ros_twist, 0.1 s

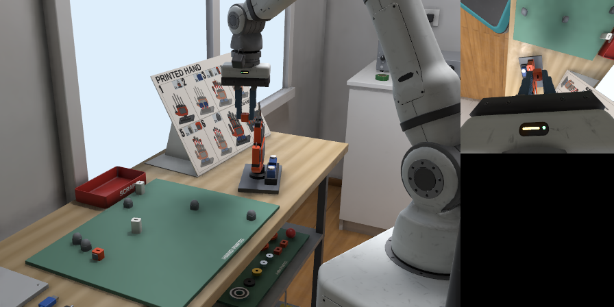R 590 -19 216, -1 1 -100, 74 68 0, 20. Base. Camera -359 812 600, 72 -59 -36, -64 -77 0

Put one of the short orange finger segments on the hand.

twist: {linear: {x: 0.056, y: -0.171, z: 0.082}, angular: {x: 0.00, y: 0.00, z: 0.00}}
gripper: {position: 0.000}
cmd_vel: {linear: {x: 0.000, y: 0.000}, angular: {z: 0.00}}
